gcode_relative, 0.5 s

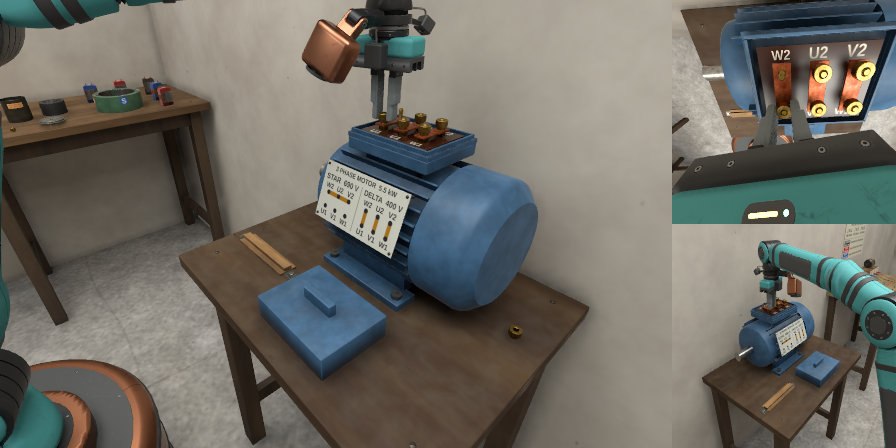R 813 -85 312, 0 0 -100, 36 -93 0, 19. Base. Camera 415 -633 489, 41 75 -52, 88 -48 -1

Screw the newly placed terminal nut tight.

G91 G1 X0.3 Y-0.2 Z0.9 A0.0 B0.0 C22.7 S33.9
